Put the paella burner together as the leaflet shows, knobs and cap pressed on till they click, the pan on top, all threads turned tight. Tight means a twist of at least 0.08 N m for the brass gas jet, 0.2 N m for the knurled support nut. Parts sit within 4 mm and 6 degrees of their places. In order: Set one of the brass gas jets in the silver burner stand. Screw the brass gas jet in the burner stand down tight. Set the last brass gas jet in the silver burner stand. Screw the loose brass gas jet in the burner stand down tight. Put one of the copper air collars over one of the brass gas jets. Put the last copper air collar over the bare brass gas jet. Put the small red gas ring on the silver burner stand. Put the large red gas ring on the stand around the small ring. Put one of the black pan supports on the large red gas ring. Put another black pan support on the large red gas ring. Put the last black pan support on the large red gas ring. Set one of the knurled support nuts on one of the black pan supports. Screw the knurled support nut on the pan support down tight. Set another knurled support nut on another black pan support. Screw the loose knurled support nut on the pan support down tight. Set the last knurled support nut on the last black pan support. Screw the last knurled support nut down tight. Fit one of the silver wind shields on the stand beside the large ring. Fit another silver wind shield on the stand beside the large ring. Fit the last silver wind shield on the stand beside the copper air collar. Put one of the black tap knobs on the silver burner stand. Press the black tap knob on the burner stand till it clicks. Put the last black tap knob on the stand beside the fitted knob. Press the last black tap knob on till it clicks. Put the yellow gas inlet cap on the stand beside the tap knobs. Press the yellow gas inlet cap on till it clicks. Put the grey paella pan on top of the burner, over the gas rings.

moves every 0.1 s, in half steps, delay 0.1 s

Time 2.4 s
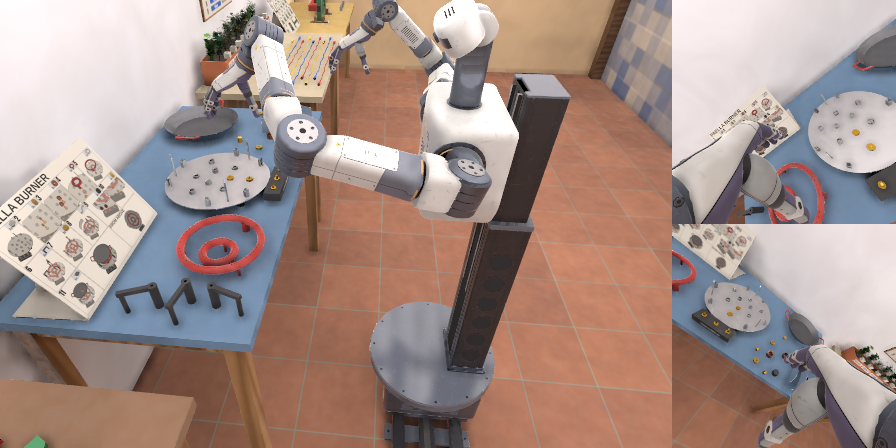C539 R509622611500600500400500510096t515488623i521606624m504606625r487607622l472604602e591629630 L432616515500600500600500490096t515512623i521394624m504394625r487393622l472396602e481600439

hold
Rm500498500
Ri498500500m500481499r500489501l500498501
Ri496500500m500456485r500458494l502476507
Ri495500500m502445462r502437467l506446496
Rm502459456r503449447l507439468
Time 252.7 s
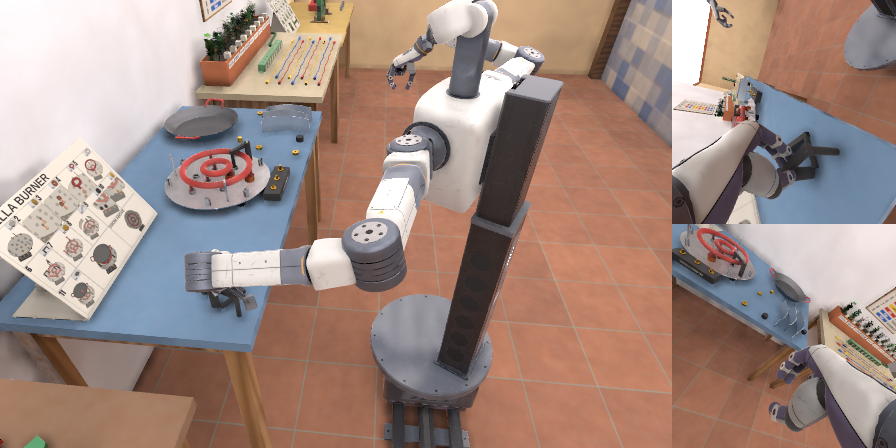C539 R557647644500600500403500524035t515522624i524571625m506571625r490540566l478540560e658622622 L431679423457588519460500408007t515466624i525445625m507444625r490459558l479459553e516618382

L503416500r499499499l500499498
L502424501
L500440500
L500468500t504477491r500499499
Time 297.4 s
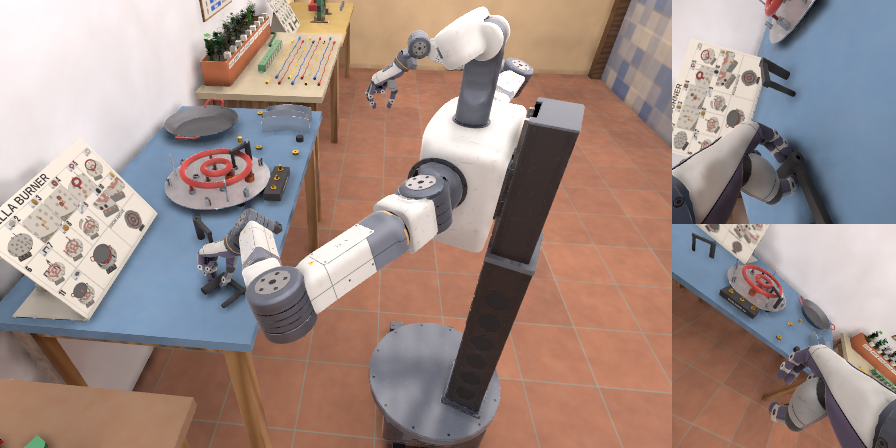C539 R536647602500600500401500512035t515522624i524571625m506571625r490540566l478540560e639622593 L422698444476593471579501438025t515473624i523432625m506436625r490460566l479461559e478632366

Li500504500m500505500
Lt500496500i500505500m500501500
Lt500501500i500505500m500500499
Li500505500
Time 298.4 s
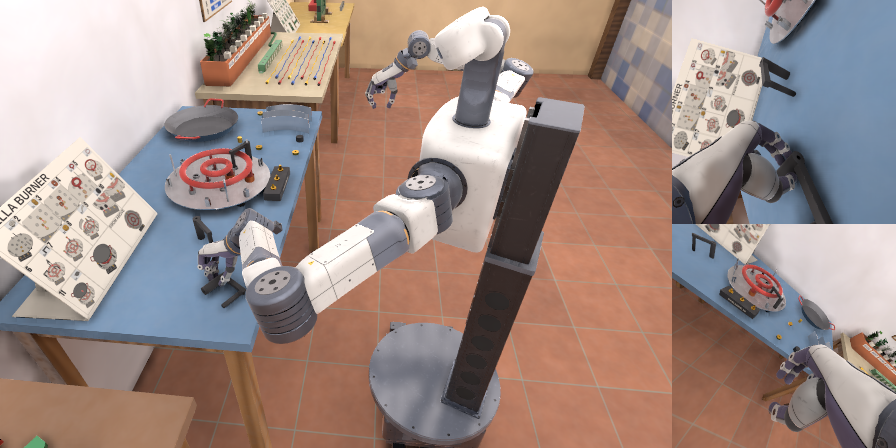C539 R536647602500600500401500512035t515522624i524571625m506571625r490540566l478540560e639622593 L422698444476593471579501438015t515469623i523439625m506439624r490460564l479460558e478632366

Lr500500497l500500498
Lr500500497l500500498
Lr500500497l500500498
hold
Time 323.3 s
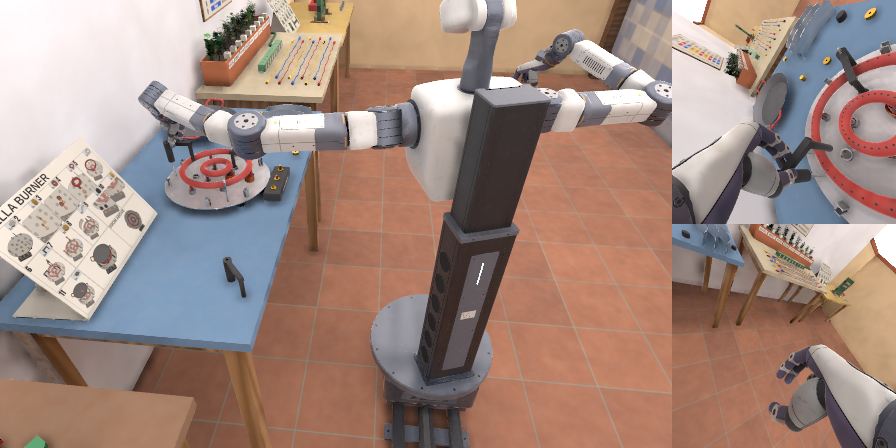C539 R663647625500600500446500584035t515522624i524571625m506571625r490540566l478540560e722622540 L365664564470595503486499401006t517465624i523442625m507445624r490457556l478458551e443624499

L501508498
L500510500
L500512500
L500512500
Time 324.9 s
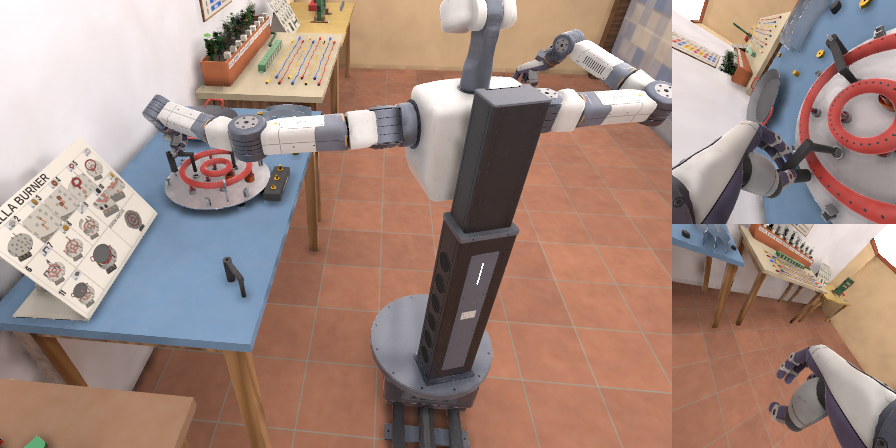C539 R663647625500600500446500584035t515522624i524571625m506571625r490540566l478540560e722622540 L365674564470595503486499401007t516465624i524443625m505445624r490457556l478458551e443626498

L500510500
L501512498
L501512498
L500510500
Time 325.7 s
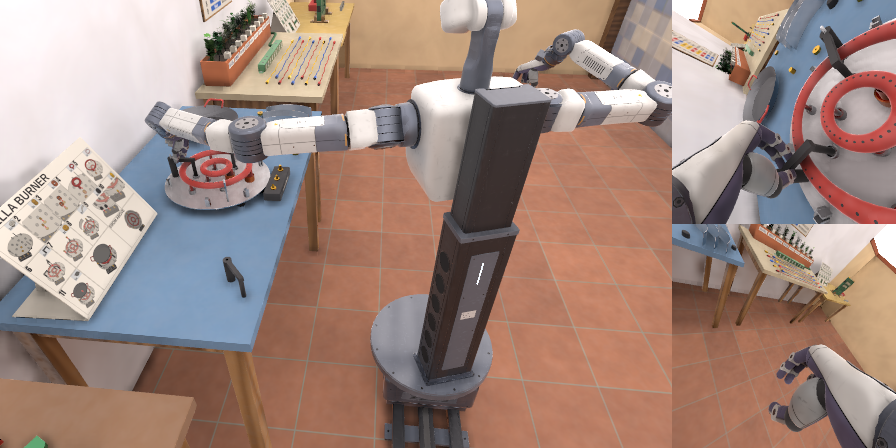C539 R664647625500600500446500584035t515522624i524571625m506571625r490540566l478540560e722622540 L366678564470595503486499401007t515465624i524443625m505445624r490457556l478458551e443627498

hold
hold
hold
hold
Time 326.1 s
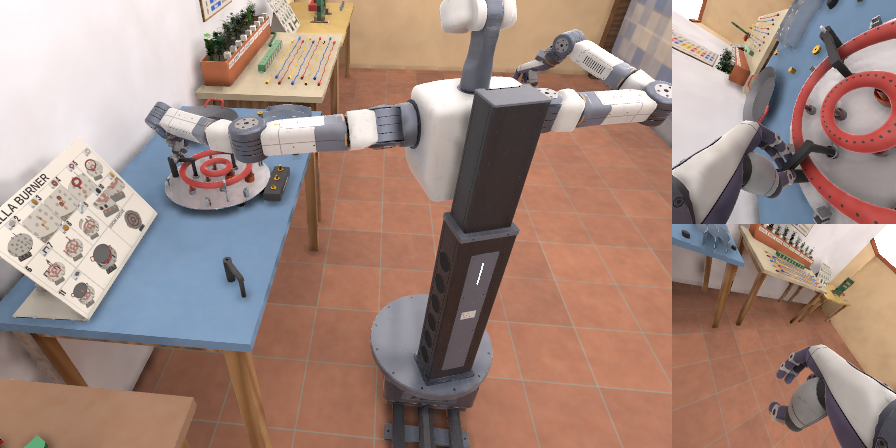C539 R663647625500600500446500584035t515522624i524571625m506571625r490540566l478540560e722622540 L366678564470595503486499401007t515465624i524443625m505445624r490457556l478458551e443627498

hold
Lt498478491i499507497m500512494
L500500497t498489497i499503499m500506498
Lt500501500i500499500m499500500
Lt500502500i500498500m499498500
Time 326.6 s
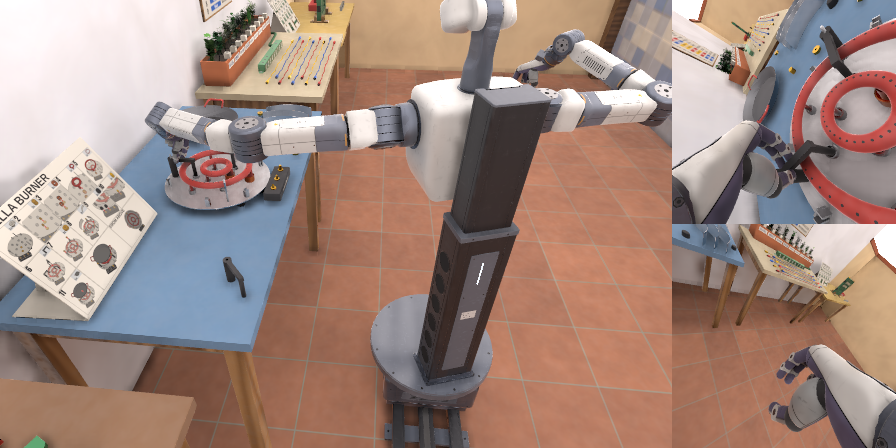C539 R663647625500600500446500584035t515522624i524571625m506571625r490540566l478540560e722622540 L366678563470595503486499401008t515466625i524443625m506444625r490457556l478458551e443627498

Lt500504500i500496500m500496500
Lt500507500i500491500m500491500r500502502l500501502
Lm501490500r500501504l500501503
Lt500503500i500495501m501494500r500502507l501502505
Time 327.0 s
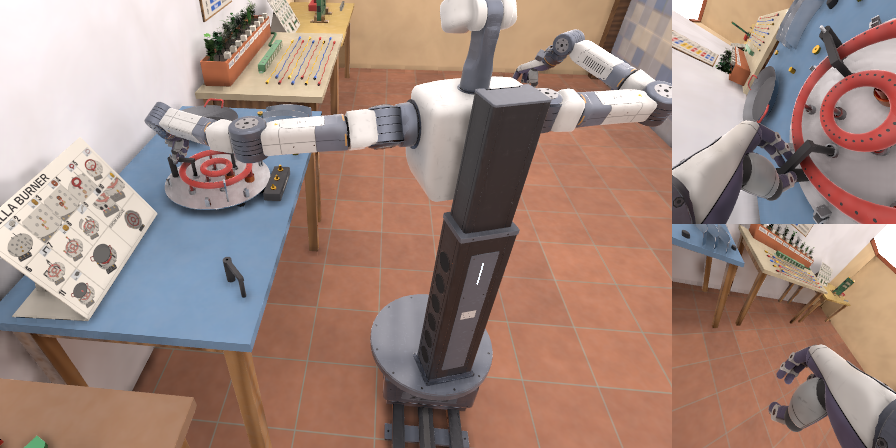C539 R663647625500600500446500584035t515522624i524571625m506571625r490540566l478540560e722622540 L365678563470595503486499401023t515473625i524435625m505435625r490458558l478459553e443627498

Ll501501503
Lr500500504l500500502
Lr500500502l500500502
Lr500500502
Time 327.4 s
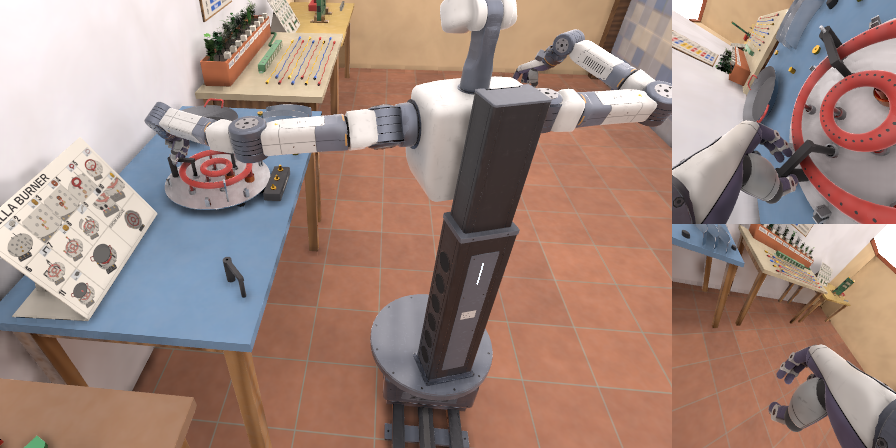C539 R663647625500600500446500584035t515522624i524571625m506571625r490540566l478540560e722622540 L365678563470595503486499401025t515473625i524433626m506433625r490459565l478460558e443627498

hold
Lr500500502l500500501
L500494500r500501501
L500464500
L500436500l501500501
L500426500
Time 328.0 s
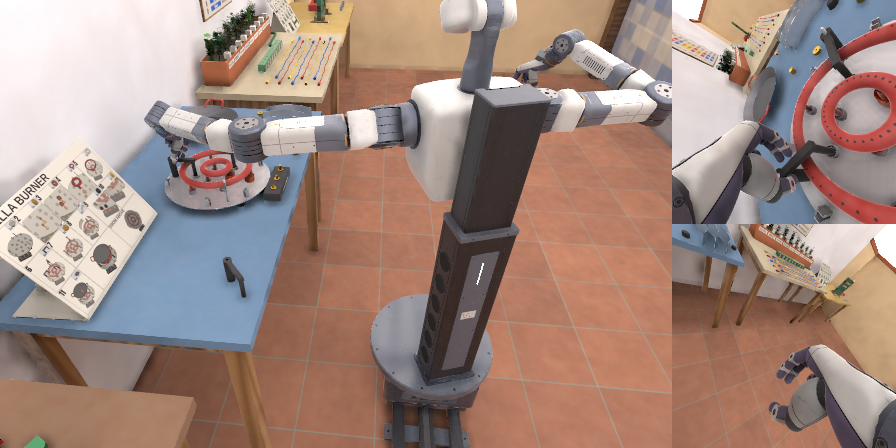C539 R663647625500600500446500584035t515522624i524571625m506571625r490540566l478540560e722622540 L365671563470595503486499401025t515473625i524433626m506433625r490460566l478460558e443625498

L502436501l501501501
L500464500
hold
L498500499
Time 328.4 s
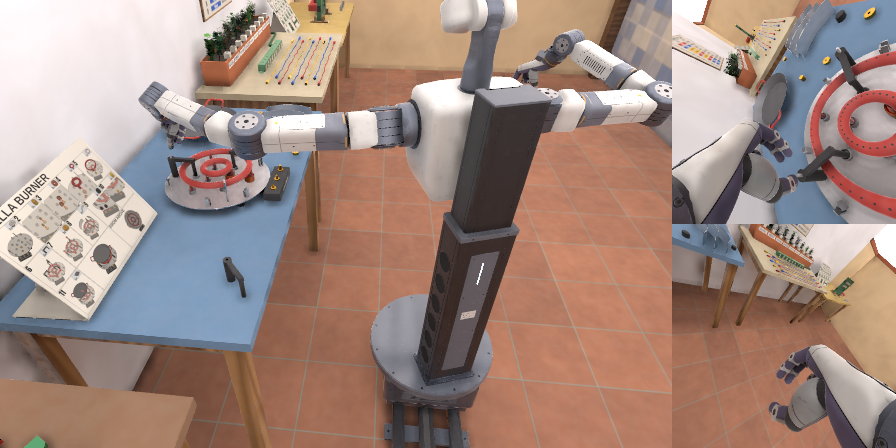C539 R664648625500600500446500584035t515522624i524571625m506571625r490540566l478540560e722622540 L366663563470595503486499401025t515473625i524433626m506433625r490460566l479461559e443624499

L500500500
hold
B497501503
B489504511
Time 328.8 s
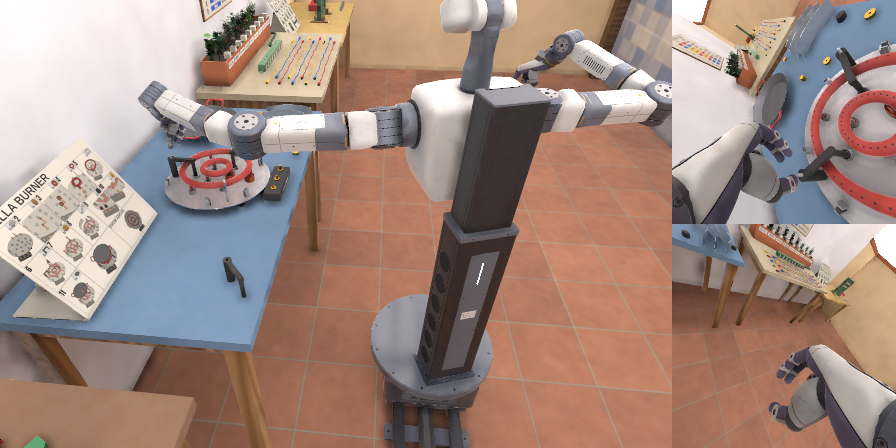C539 R663648625500600500445500584035t515522624i524571625m506571625r490540566l478540560e722622540 L365663562470595503487499401025t515473625i524433626m506433625r490460566l479461559e443624498

B478507523
B467511535
B457516545
B449521553
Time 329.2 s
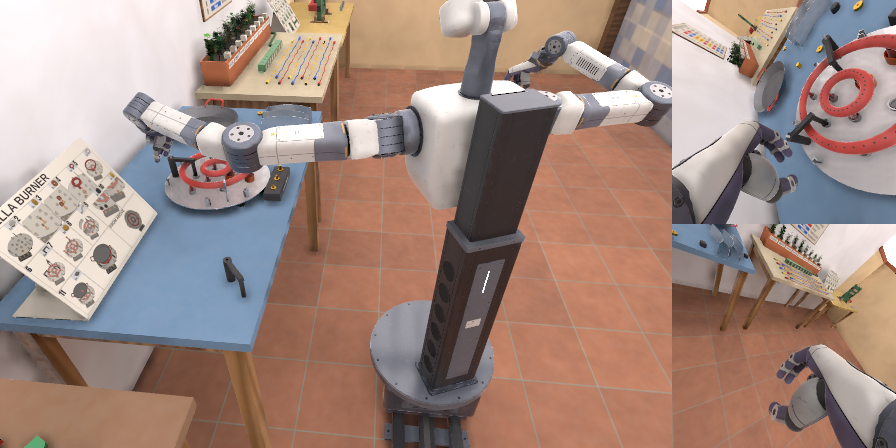C539 R647648617500600500436500577035t515522624i524571625m506571625r490540566l478540560e716622539 L358663521470595499498499400025t515473625i524433626m506433625r490460566l479461559e443624471

B444525558
B441528563
B441532565
B443535565
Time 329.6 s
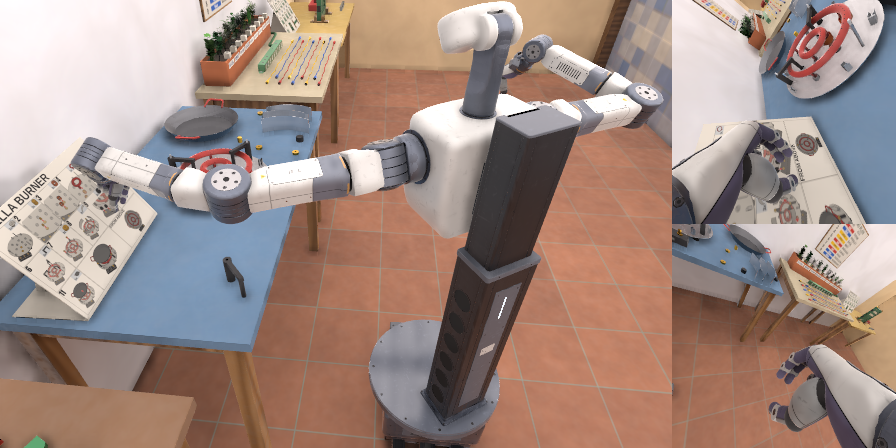C539 R623647601500600500425500566035t515522624i524571625m506571625r490540566l478540560e702622535 L353663460470595495514499401025t515473625i524433626m506433625r490460566l479461559e445624419

B447536562
B454535556
B461532549
B469527541
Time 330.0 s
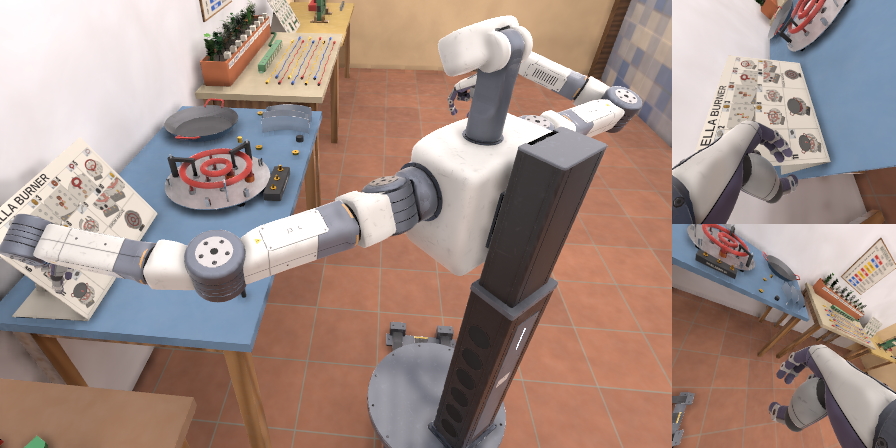C539 R596647580500600500415500552035t515522624i524571625m506571625r490540566l478540560e685622529 L353663396472595490530499405025t515473625i524433626m506433625r490460566l479461559e451624372

B478521531
B487514520
B494506508
hold
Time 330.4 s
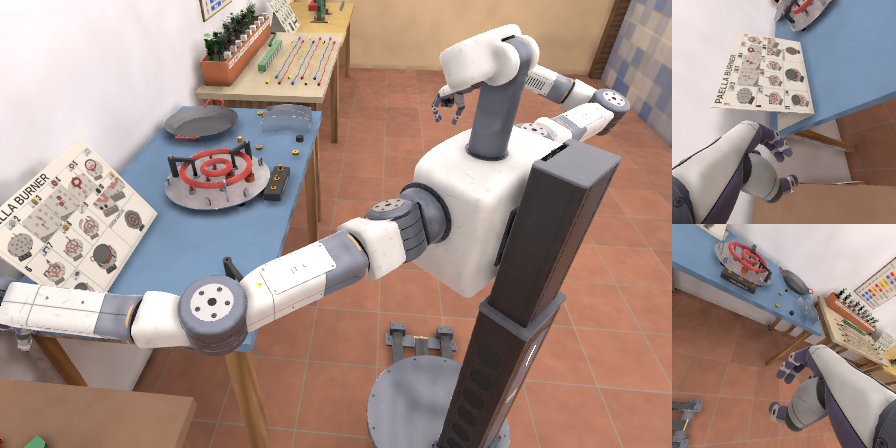C539 R585647571500600500412500547035t515522624i524571625m506571625r490540566l478540560e678622527 L355663372472595488536499407025t515473625i524433626m506433625r490460566l479461559e455624354

hold
hold
hold
hold
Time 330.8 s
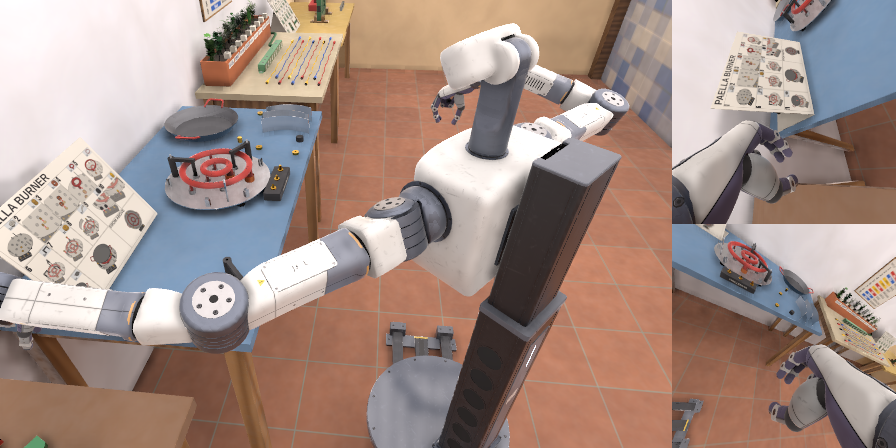C539 R586647572500600500412500547035t515522624i524571625m506571625r490540566l478540560e678622527 L355663373472595488536499407025t515473625i524433626m506433625r490460566l479461559e455624355

hold
hold
hold
hold
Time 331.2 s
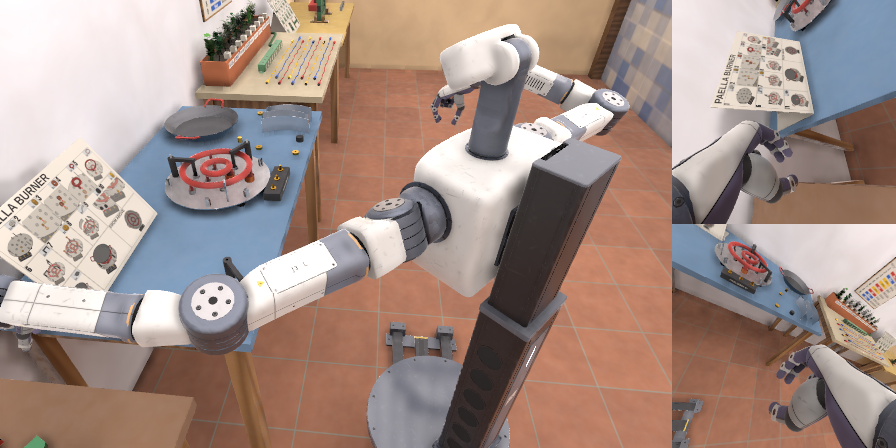C539 R586648572500600500412500547035t515522624i524571625m506571625r490540566l478540560e678622526 L356663373472595488536499407025t515473625i524433626m506433625r490460566l479461559e455624354

hold
L521502519501510496500t500502500i500498500m500498501
L543506540503522490500m500498501
L559508555505530486500m500498500
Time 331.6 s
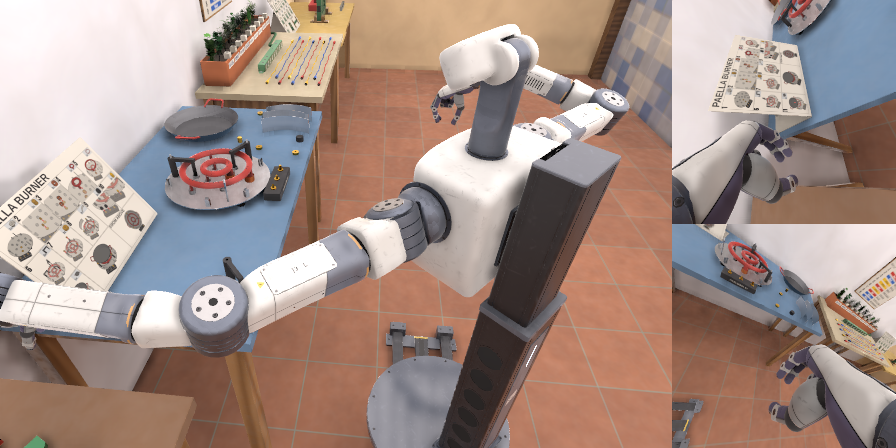C539 R586647572500600500412500547035t515522624i524571625m506571625r490540566l478540560e678622526 L361664378475597491527498404028t515475625i524432626m506432626r490460566l479461559e456624352

L566508562507532485500
L569508565503534482500
L572510567503536482500
L569510568503536482500
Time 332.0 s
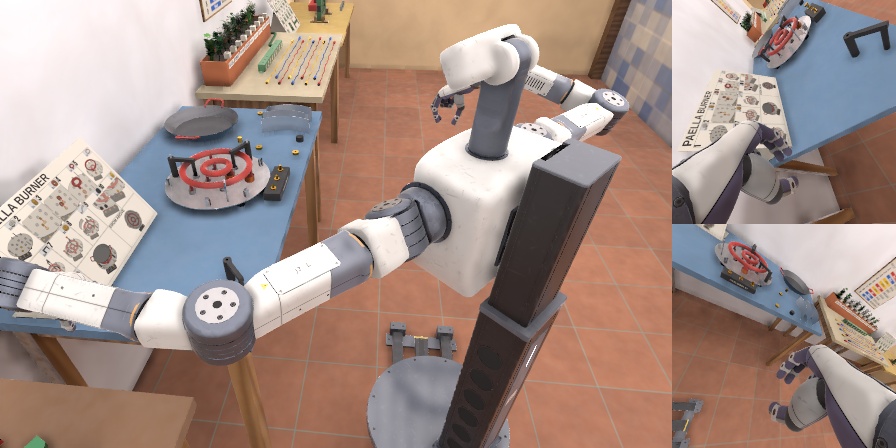C539 R586647572500600500412500547035t515522624i524571625m506571625r490540566l478540560e678622526 L374665390484599498506499400029t515475625i524431626m506431625r490460566l479461559e458623349

L569510568501536483500
L568510569499536482500
L569510568499536482500
L569508568499536482500
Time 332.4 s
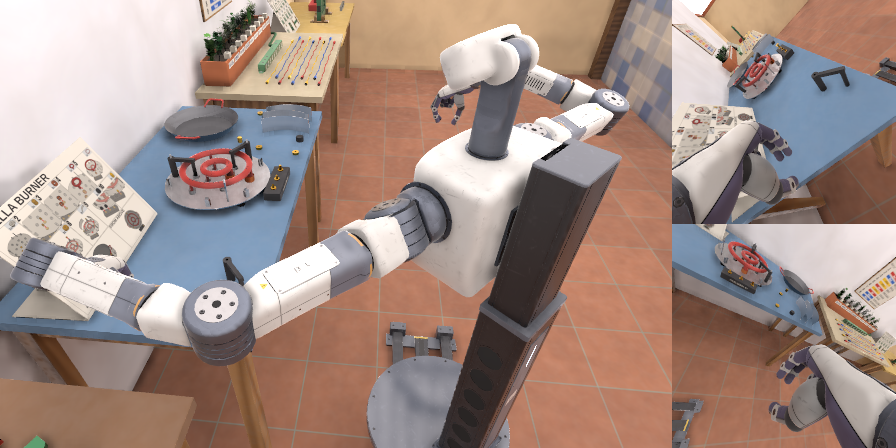C539 R586647572500600500412500547035t515522624i524571625m506571625r490540566l478540560e678622526 L389667403496600500481499402029t515475625i524431626m506431625r490460566l479461559e457624351

L571508569498534483500
L568510569495534484500
L571512569493536482500
L569510571493536482500
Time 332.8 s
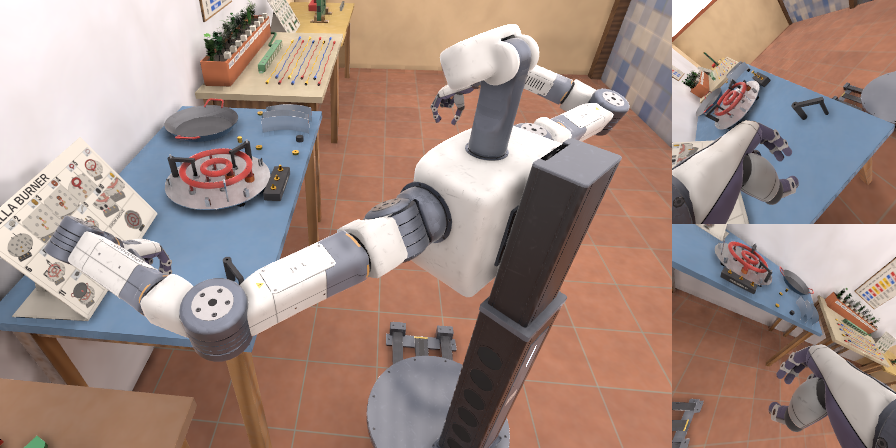C539 R586647572500600500412500547035t515522624i524571625m506571625r490540566l478540560e678622526 L406670418508600495454499411029t515475625i524431626m506431625r490460566l479461559e454627355

L569510571492536484500e478516539
L568510569491534486500
L569510571491534486500
L571512572491534486500
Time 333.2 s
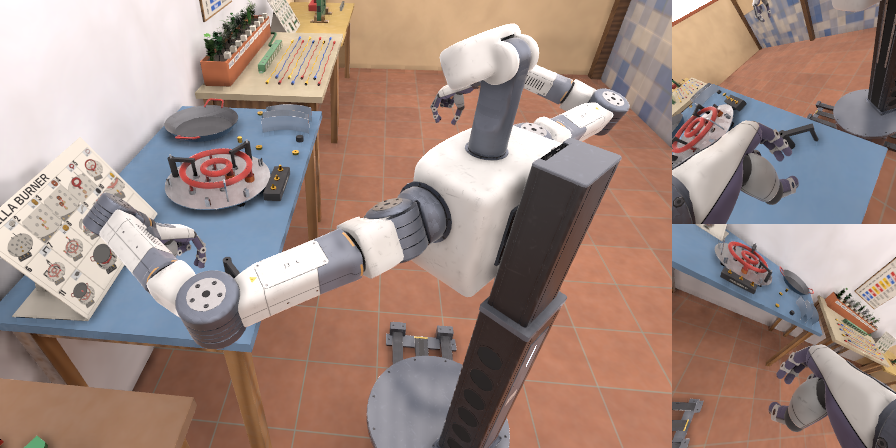C539 R586647572500600500412500547035t515522624i524571625m506571625r490540566l478540560e678621526 L419671430515598487436499423029t515475625i524431626m506431625r490460566l479461559e450631364

L566510568490534487500
L559508558490530490500
L548506546492524491500
L528504526
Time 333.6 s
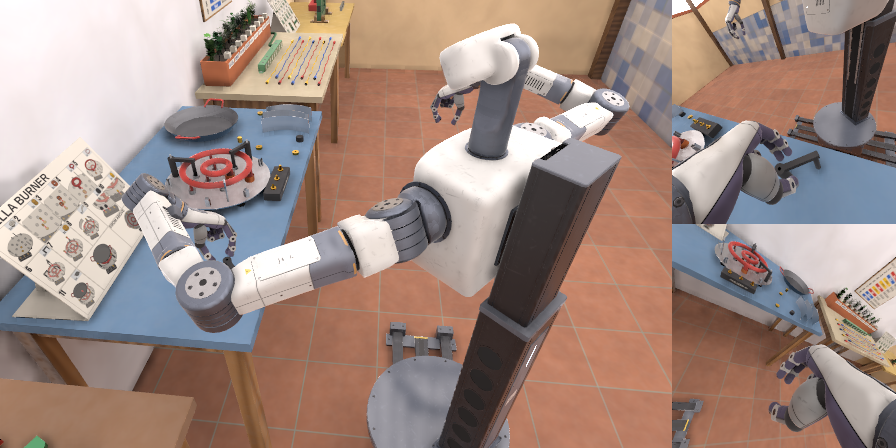C539 R586648572500600500412500547035t515522624i524571625m506571625r490540566l478540560e678621526 L431673442518595476421500439029t515475625i524431626m506431625r490460566l479461559e446636375

L510502510498504499500
hold
hold
hold
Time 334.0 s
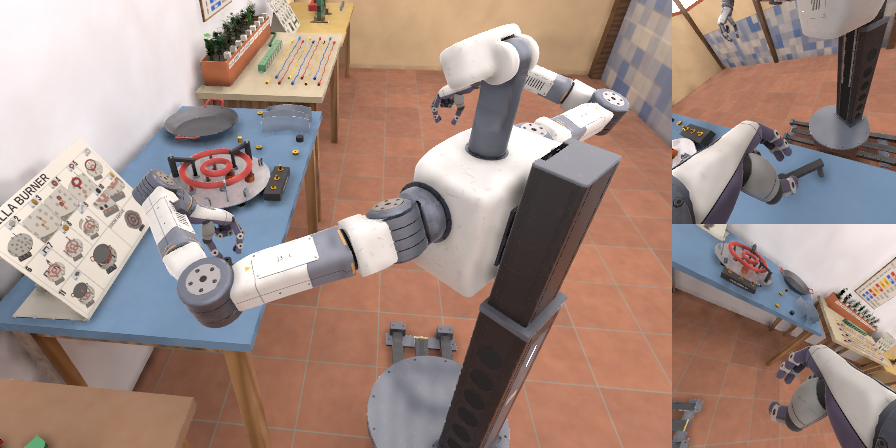C539 R586647572500600500412500547035t515522624i524571625m506571625r490540566l478540560e678621526 L433673443518595475420500440029t515475625i524431626m506431625r490460566l479461559e446637377

L500516500
L501534498
L501546498
L500546500
L500536500501500498500
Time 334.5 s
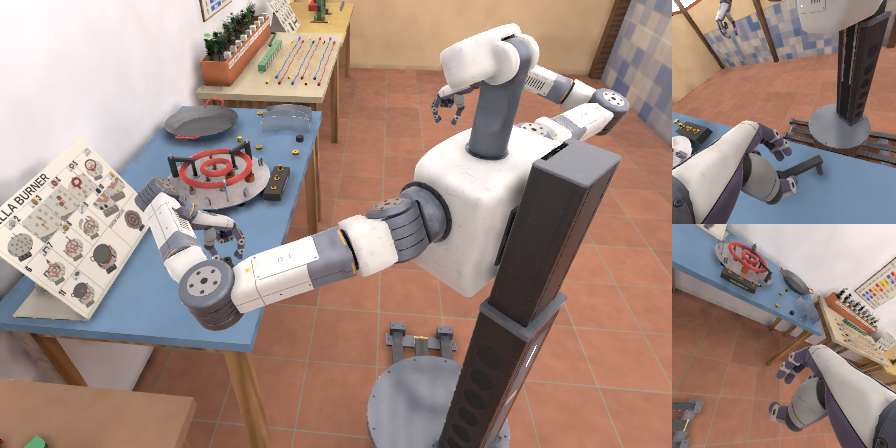C539 R586647572500600500412500547035t515522624i524571625m506571625r490540566l478540560e678621526 L433681443518595475420500440029t515475625i524431626m506431625r490460566l479461559e446639376

L500526500
L500514500500500500500
hold
hold
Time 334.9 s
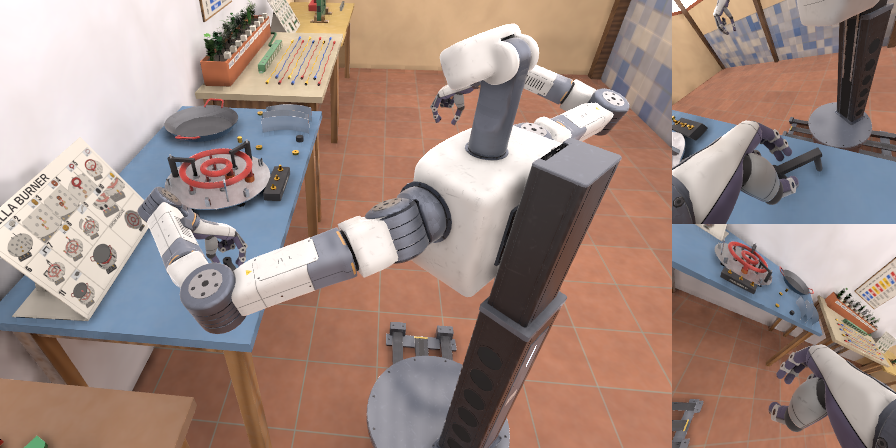C539 R586647572500600500412500547035t515522624i524571625m506571625r490540566l478540560e678621526 L433685443519595475420500440029t515475625i524431626m506431625r490460566l479461559e447640376

hold
Lt500494500i500507500m500505500
hold
Lt500494500i500507500m500505500
Lt500495500i500507500m500505500
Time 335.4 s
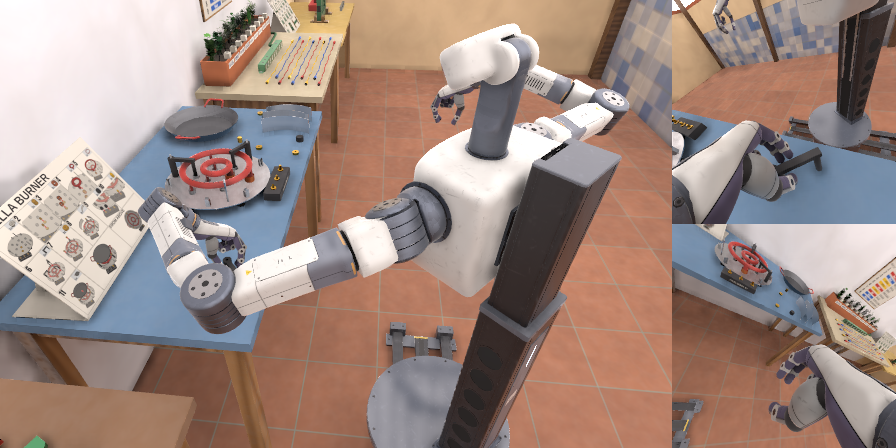C539 R586647572500600500412500547035t515522624i524571625m506571625r490540566l478540560e678621526 L433685443519595475420500440018t515470625i524438626m506436625r490460566l479461559e447640376

Lt500495500i500507500m500505500
Lt500495500i500507499m500505500
Lt500499500i500502499m500505500
Lm500505500
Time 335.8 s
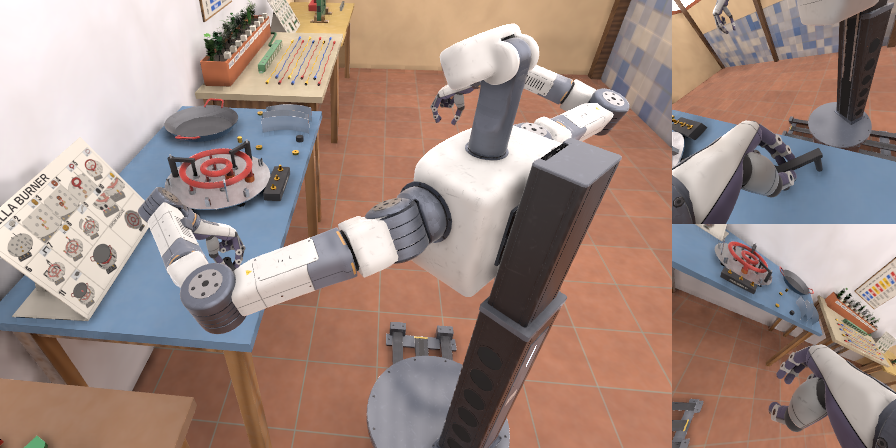C539 R586647572500600500412500547035t515522624i524571625m506571625r490540566l478540560e678621526 L433685443519595475420500440010t515467625i524443626m506441626r490460566l479461559e447640376

Lm500503500
Lt501488496i499507498m500503498r500500499l500500499
Lt502478493i498511497m499507496r500500497l500500497
Lt503472489i497514495m499511494
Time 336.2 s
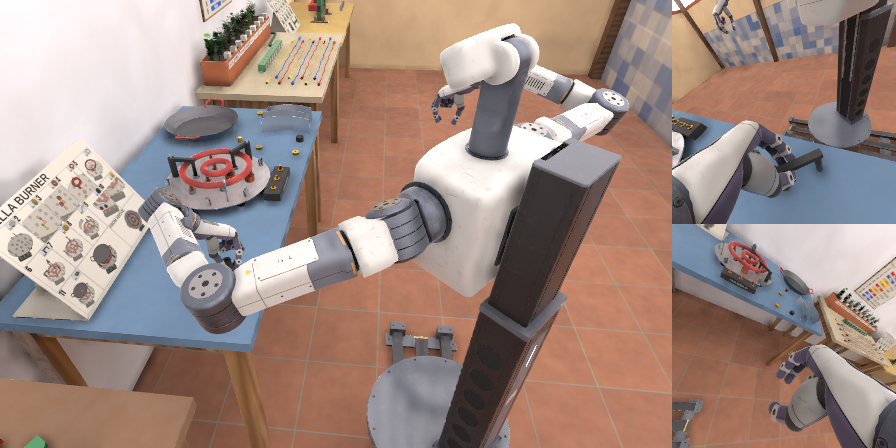C539 R586647572500600500412500547035t515522624i524571625m506571625r490540566l478540560e678621526 L433685443519595475420500440007t515465625i525444626m506443625r490460564l479461558e447640376

Lt502474490r500500497l501500497
Lr500500497l501499498
Lt503475490l501499498
Lr500500497l500500498
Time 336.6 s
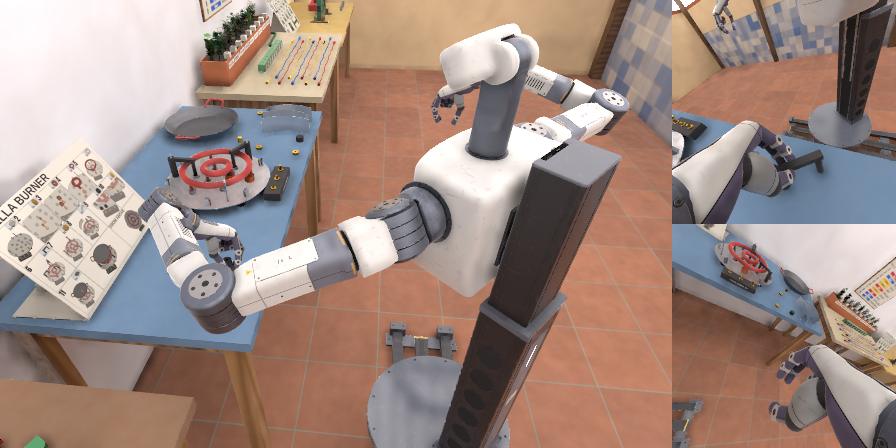C539 R586647572500600500412500547035t515522624i524571625m506571625r490540566l478540560e678621526 L433685443519595475420500440006t515465625i525444626m507443625r490460561l479460555e447640376

hold
L499496502r500499497l500500498
L497474510500492500500
L493452520500482500500e497478498
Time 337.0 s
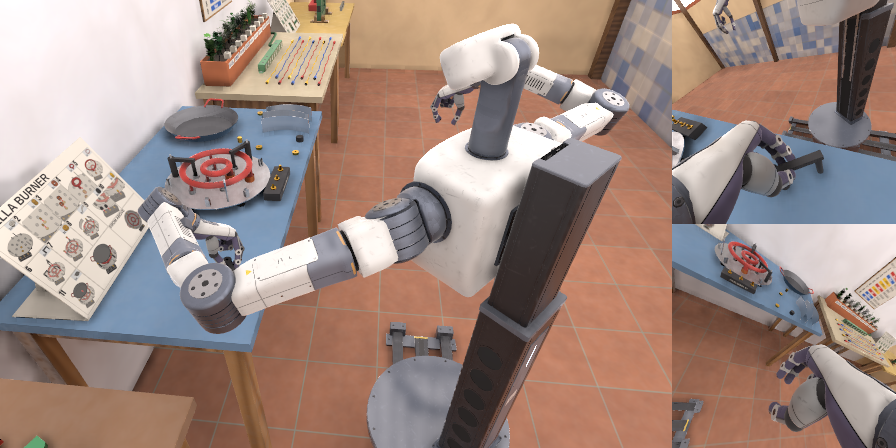C539 R586647572500600500412500547035t515522624i524571625m506571625r490540566l478540560e678622526 L432682444520595476422500437007t515465625i525444626m507443625r490459558l479460553e447640377

L490446530500470500500r499499499l500499499e496478499
L491456536500464500500
L488470539500460500500
L487478540500460500500t504475490m499512494r500499499l500499499
